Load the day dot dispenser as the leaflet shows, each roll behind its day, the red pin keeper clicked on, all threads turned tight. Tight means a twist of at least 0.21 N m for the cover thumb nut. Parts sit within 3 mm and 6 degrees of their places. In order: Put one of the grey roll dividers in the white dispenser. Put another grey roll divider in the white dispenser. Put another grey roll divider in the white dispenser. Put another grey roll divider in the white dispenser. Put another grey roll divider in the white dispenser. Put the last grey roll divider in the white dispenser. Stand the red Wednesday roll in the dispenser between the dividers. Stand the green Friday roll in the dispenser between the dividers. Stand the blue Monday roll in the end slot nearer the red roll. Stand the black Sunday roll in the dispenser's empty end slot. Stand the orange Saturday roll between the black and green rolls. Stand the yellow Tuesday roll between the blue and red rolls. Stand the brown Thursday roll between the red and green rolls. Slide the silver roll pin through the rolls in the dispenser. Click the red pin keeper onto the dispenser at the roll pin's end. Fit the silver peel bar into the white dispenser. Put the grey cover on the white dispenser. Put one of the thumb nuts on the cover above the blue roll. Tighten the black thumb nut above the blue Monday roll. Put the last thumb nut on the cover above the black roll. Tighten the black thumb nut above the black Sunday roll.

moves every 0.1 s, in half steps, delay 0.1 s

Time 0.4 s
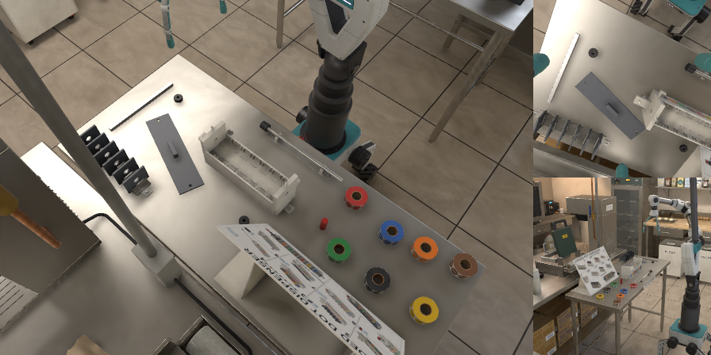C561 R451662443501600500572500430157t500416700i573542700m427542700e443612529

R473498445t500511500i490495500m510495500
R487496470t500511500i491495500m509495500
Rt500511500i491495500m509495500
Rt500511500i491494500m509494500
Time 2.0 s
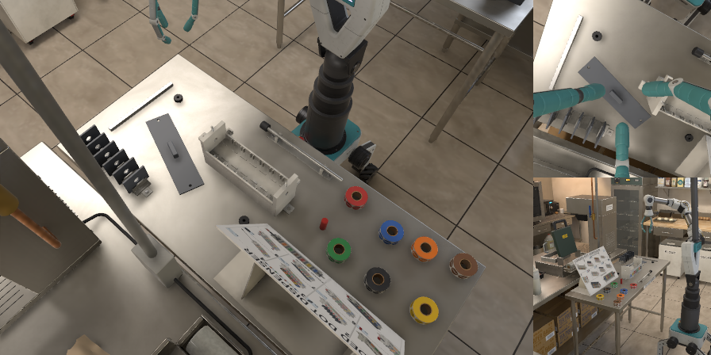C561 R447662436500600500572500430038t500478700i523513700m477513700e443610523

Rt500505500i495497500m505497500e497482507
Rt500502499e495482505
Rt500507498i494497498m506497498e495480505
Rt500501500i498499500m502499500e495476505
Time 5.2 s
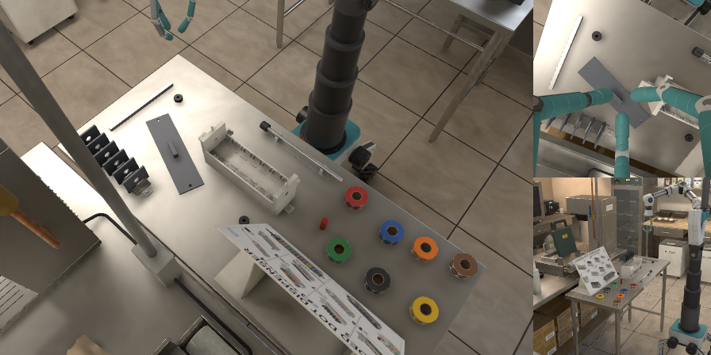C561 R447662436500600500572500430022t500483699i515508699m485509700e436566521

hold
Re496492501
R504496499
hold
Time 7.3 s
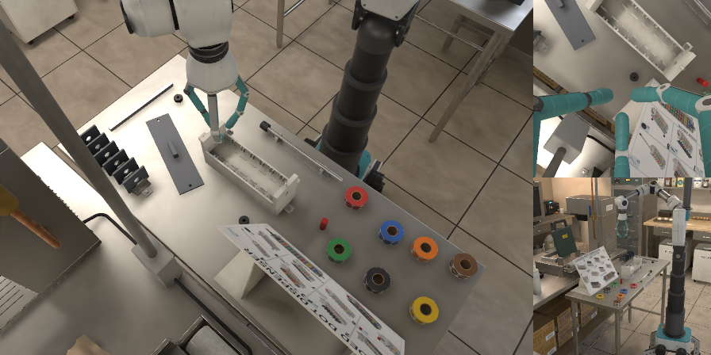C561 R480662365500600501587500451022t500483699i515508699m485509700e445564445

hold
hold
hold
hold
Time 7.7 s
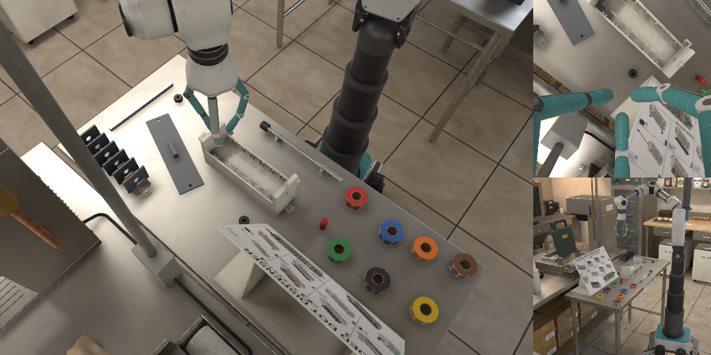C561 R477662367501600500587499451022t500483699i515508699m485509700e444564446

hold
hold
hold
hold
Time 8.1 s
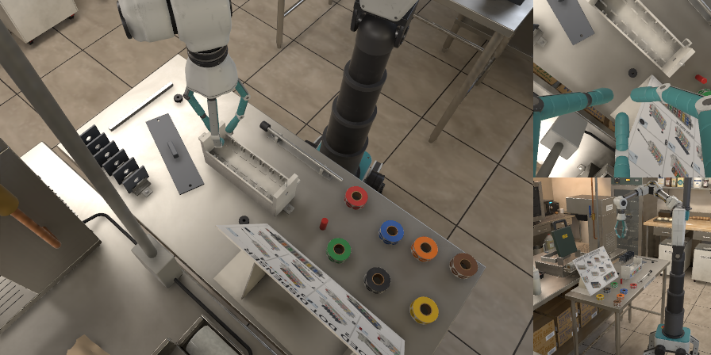C561 R479662366500600500587500451022t500483699i515508699m485509700e445564444

hold
hold
hold
hold
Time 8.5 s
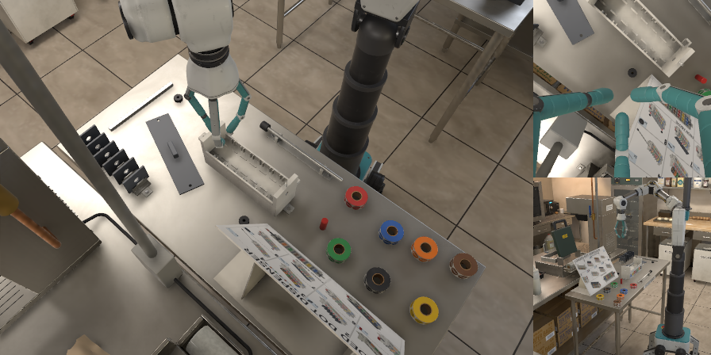C561 R478662366501600500587500451022t500483699i515508699m485509700e445564445

R504498499
R503500495500498500500
R502504489498496498500e489524498
R498510482496494499500e483540498
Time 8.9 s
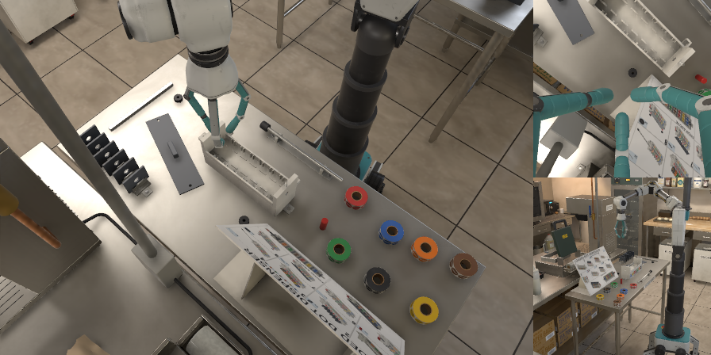C561 R478662365501600500588499452022t500483699i515508699m485509700e445565444

R495516477495494497500e477554499
R489518472493494495500e477562497
R485522469493494495500e475570499
R476528466491494496500e474582502
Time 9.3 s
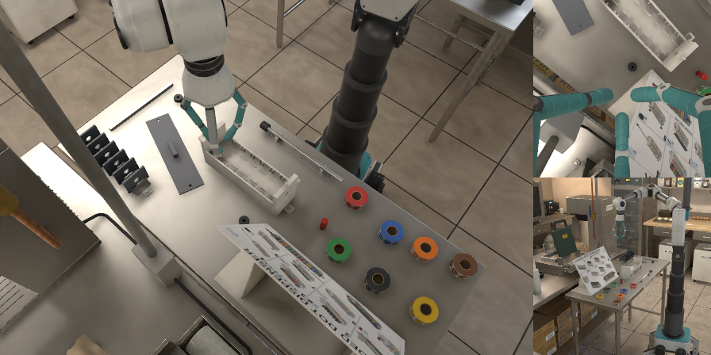C561 R477665361503600497589496455022t500483699i515508699m485509700e441574443

R464534469491496498500e473592506
R452538470491498498500e473596514
R439542477491502498500e475602518
R427548486493504497500e479602523
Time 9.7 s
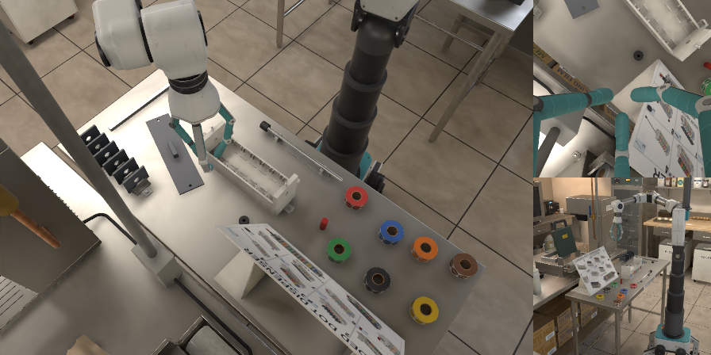C561 R470672355505600492590492458022t500483699i515508699m485509700e437590444

R415554497496508499500
R403560508498510500500
R396564521498514502500
R393568534501516504500
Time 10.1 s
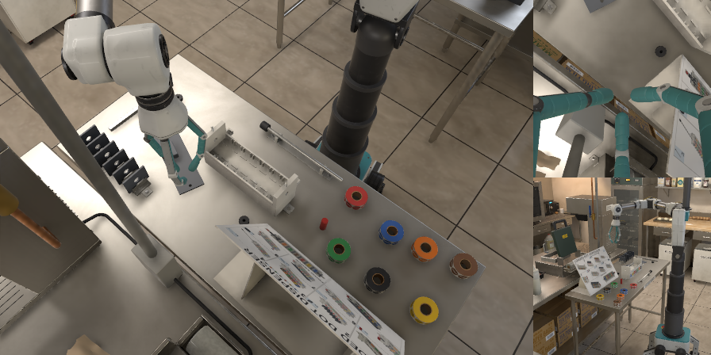C561 R454682354506599490588490454022t500483699i515508699m485509700e434602450

R390570549503516503500e490598554
R392568559507516505500e498640556
R393568569509518504500e502632555
R396566577512520506500e504590552
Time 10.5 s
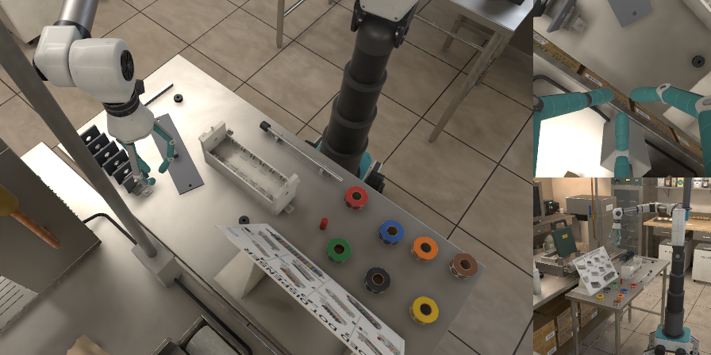C561 R435694362504600492584492446022t500483699i515508699m485509700e433620459

R416552572510516506500e502550545
R433542564510512506500e502536536
R449532555507510505500e502528528
R464524541507508503500e502520520
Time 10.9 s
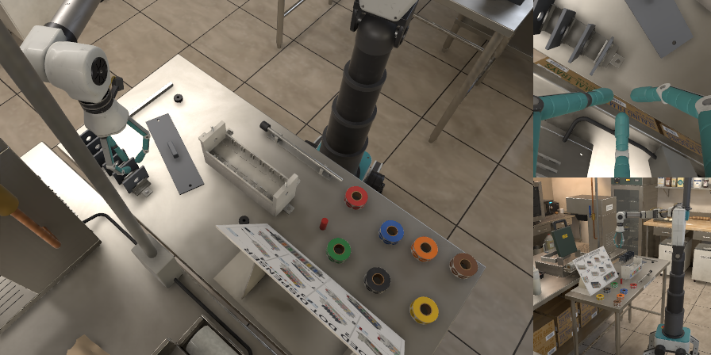C561 R419704375501600498578498438022t500483699i515508699m485509700e433627466

R479514527e501510514
Re501506506
R499498504
hold
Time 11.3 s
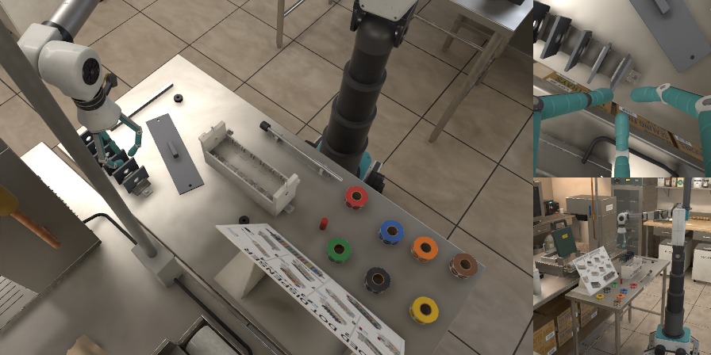C561 R415707380500600500576500436022t500483699i515508699m485509700e434629468

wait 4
R506494501
R508494500
hold
hold
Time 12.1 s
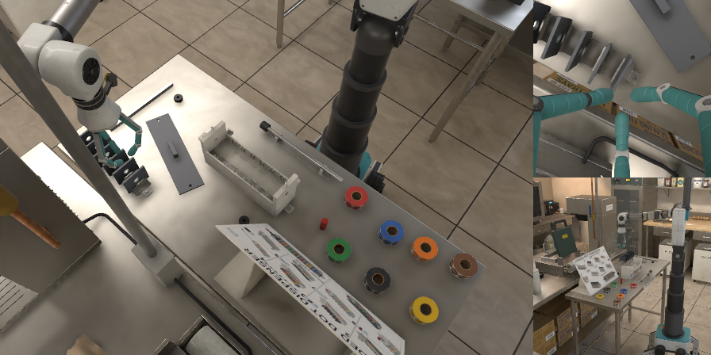C561 R416706380500600500577500436022t500483699i515508699m485509700e434629468

hold
R502532502
R502566502
R502588502500500502500
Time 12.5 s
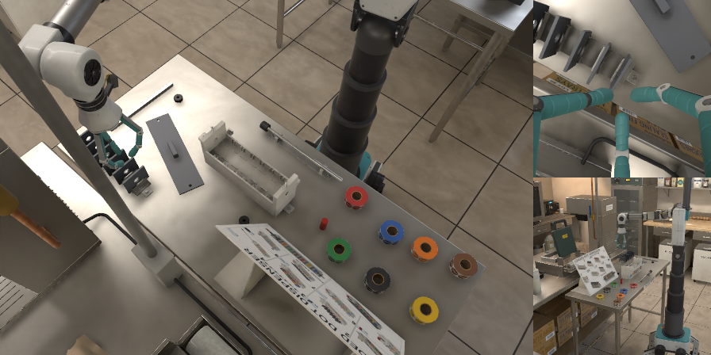C561 R416711380501600500577500436022t500483699i515508699m485509700e434630467

R502580502
R502552502
R505524503
hold
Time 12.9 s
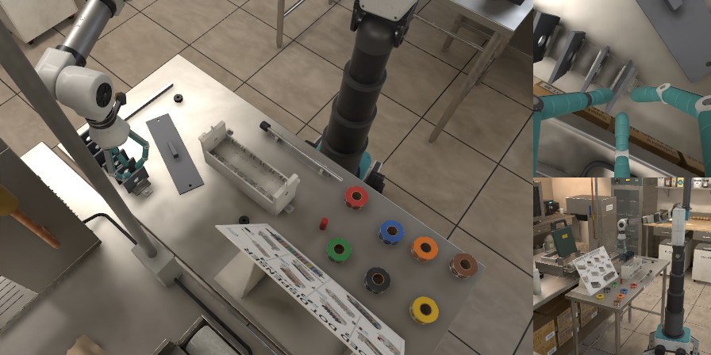C561 R416722380500600500577500436022t500483699i515508699m485509700e436635466

hold
hold
R502512500498502500500
R500530500
R500540502
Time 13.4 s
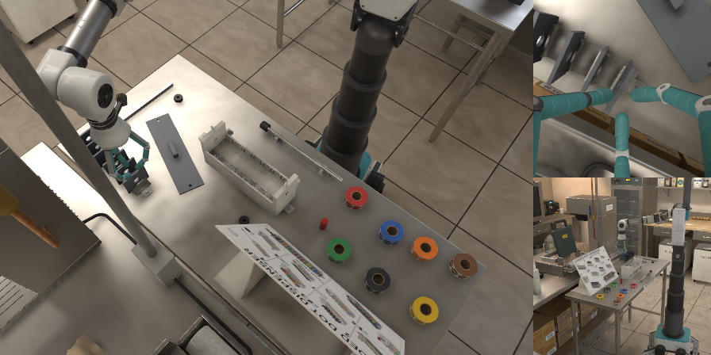C561 R416724380500600500576500435022t500483699i515508699m485509700e436636466

R500538502
R502532502500500500500
R504528501
R504518501
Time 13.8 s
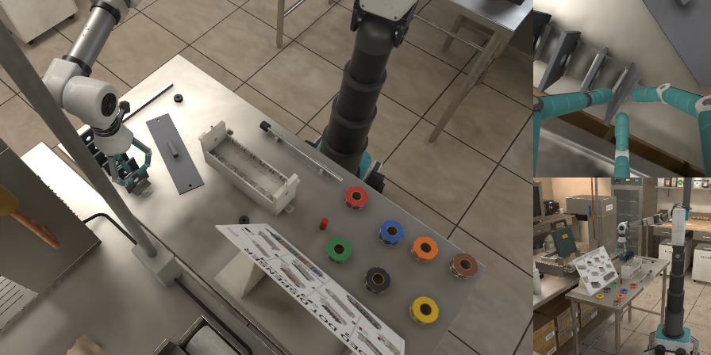C561 R415731380500600500576500435022t500483699i515508699m485509700e437638465

hold
hold
hold
Rt500503500i498499500m503498500
Rt500505500i496498500m505497500
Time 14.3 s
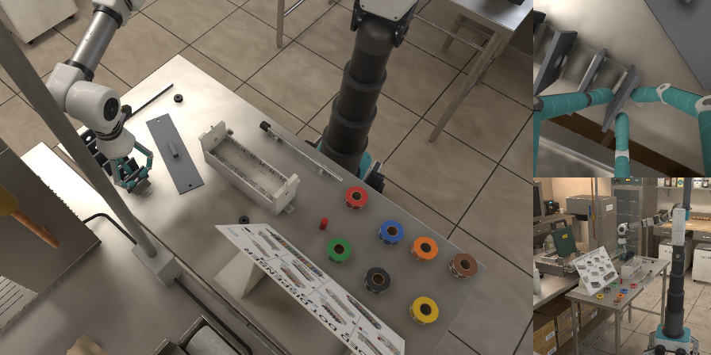C561 R415733380500600500576500435022t500483699i515508699m485509700e437639465

Rt500505500
Rt500505500i496498500m505497500
Rt500505500i496498500m505497500
Rt500505500i496498500m505497500
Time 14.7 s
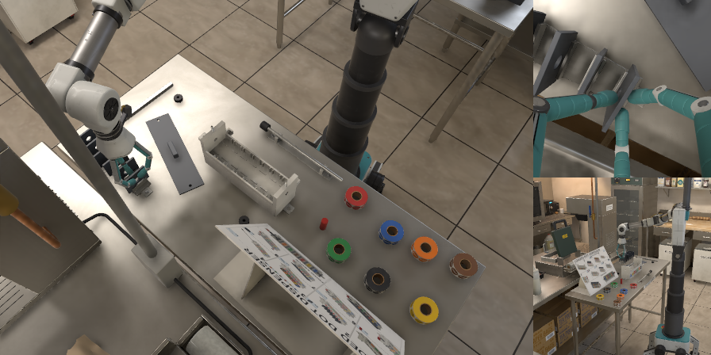C561 R415733380500600500576500435010t500489700i510506699m491505700e437639465

Rt500499500i496497500m500500499
Ri496497500
Rt500499499i495497499
Ri495497499
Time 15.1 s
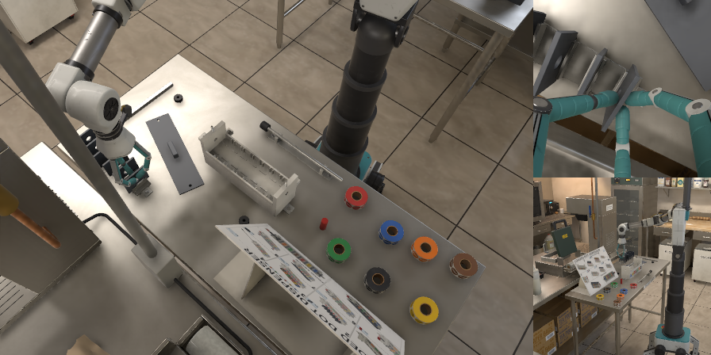C561 R415733380500600500576500435007t500488700i506504700m492505699e437639465

Rt500505498i496497498m504497499
Rt500510497i493494496m509494497
Rt500510497i493494496m510494496
hold
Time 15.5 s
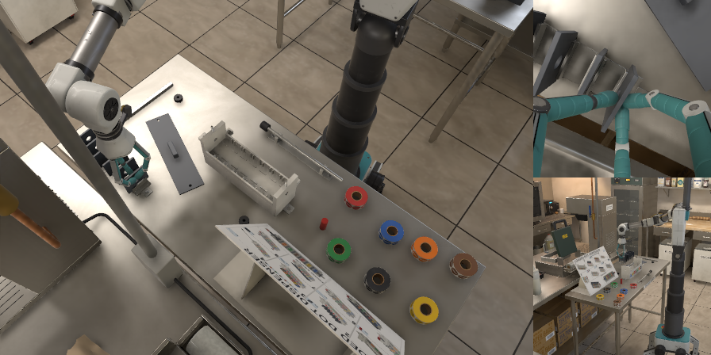C561 R415733380500600500576500435003t500490699i504503699m494504699e437639465

Rm507495497
Ri493493496
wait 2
R502464502
R502428502
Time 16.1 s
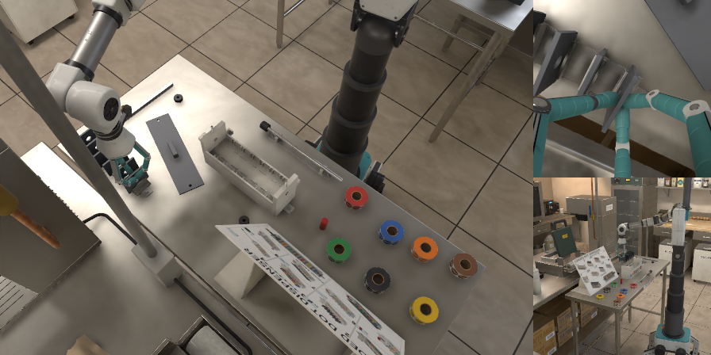C561 R415733380500600500576500435002t500490699i504503699m494504698e437638465

R505386503500496500500
R511366504500488500500
R525370509502468500500
R538392514502448502500
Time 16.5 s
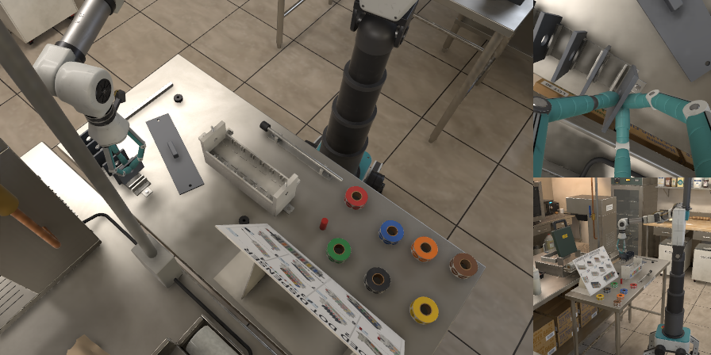C561 R416714381500600499579500438002t500490699i504503699m494504698e434630469

R549428518502432502500i494492497m507494497
R552458521503424503500
R556480520504420501500
R556492522504418501500
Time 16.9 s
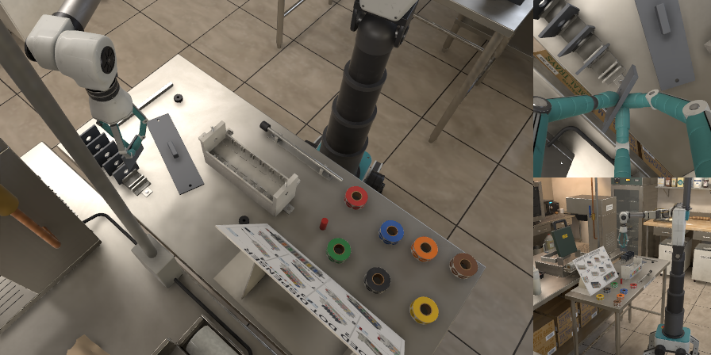C561 R424702383498600500597502475002t500490699i504503699m494504698e433627473

R556496520502418502500
R556498522502418502500
R556498522502418502500
R556498522502418502500
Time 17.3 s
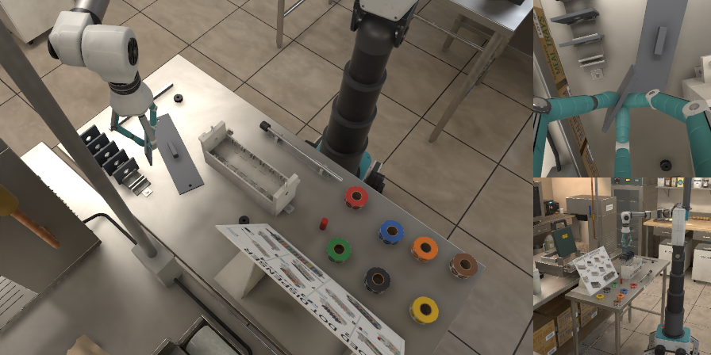C561 R433702387497600500597503524002t500490699i504503699m495504698e432626476

R556498520502418502500
R556498520502418502500
R556498522502418502500
R556496522503418503500
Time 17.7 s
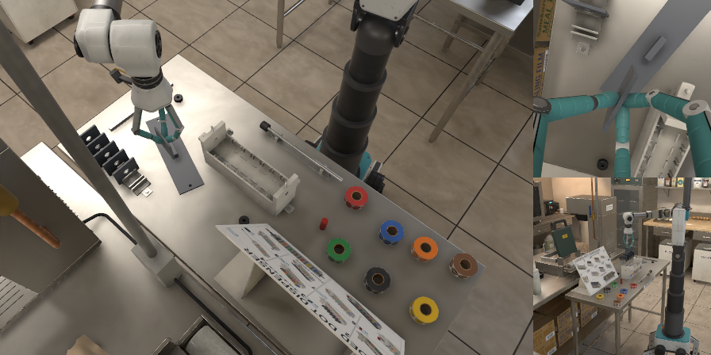C561 R442702390495600500573504568002t500490699i504503699m495504698e432625479

R556496522503418503500
R556496520502418502500e497488513
R556498520502418502500m506493497
R554498521502418502500
